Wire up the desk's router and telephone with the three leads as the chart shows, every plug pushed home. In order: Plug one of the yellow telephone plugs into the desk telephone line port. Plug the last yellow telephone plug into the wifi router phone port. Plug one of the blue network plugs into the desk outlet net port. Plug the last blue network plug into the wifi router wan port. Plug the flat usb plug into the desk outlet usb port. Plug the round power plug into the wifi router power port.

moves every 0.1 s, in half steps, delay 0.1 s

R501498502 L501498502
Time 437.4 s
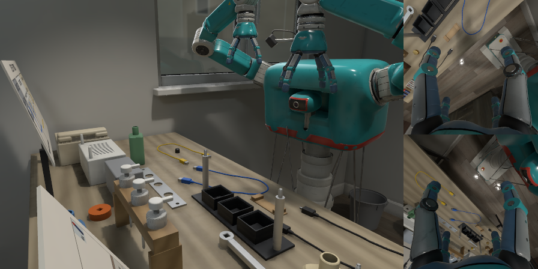C515 R539502503501600501558500419126t500427623i572500623m500572623r428500623e504481556 L566514421500600500443500582126t500573623i573500623m500427623r427500623e624494394

B503500495
B512500484
R500498500 L500498500 B522499467
B532498452
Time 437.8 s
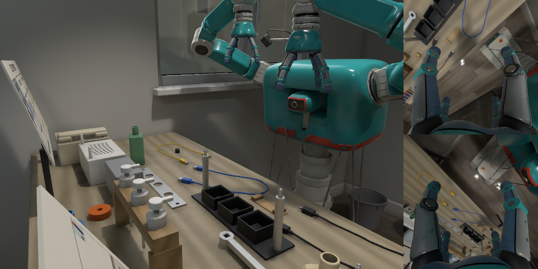C515 R535501504500600501555500416126t500427623i572500623m500572623r428500623e501481559 L557514421499600500447500585126t500573623i573500623m500427623r427500623e614494391

L497498502 B540496443
B545495439
R498498501 B548493440
R499498503 B547491449
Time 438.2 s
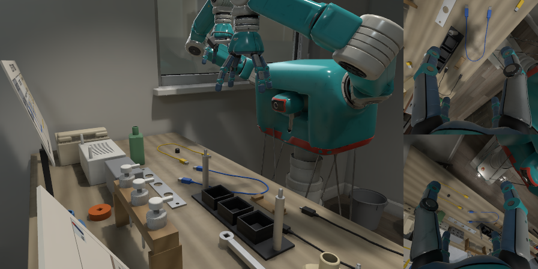C515 R515502513501600500534500406126t500427623i572500623m500572623r428500623e495481574 L518514427500600500467500594126t500573623i573500623m500427623r427500623e567494385

B542489462
B536488474
B528486487
R504496500 L504496500 B517485501
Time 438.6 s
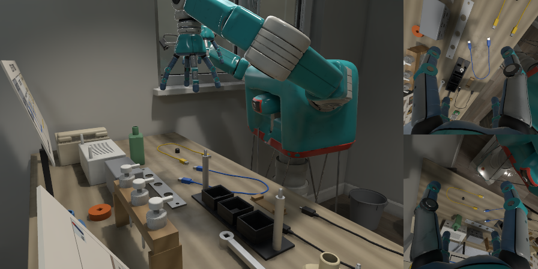C515 R501502520501600500520500402126t500427623i572500623m500572623r428500623e492481582 L492515434500600500481500598126t500573623i573500623m500427623r427500623e538494386

hold
hold
hold
hold
